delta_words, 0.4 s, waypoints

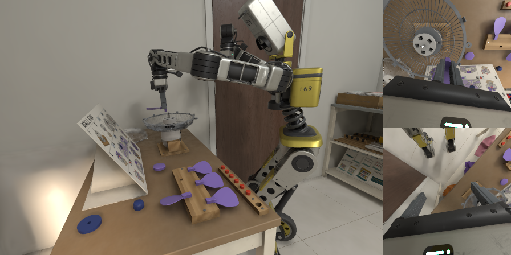R 178 29 976, 0 100 0, -39 0 -92, 110. L -132 133 838, 3 100 0, 7 0 -100, 13. Base. Camera 371, -2 28 96, 100 6 0

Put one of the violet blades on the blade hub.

R right 0 L left 19 down 21 away 73 cw 4 tipleft 1 close 13 B500500500
